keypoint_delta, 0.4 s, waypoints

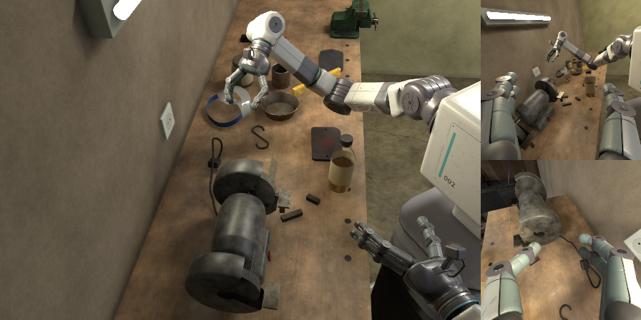R -41 716 932, -38 58 -72, -89 -2 46, 59, tips 0 -41 146, 12 35 147, -12 35 147. L 240 633 424, -33 7 94, 91 29 29, 126, tips 0 75 145, 12 -74 147, -12 -74 147. Camera 1016, -5 72 70, 100 6 0

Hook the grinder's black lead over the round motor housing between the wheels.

R411613517535558558534549530t500503500i500500500m500500500 L500500500500500500500499500
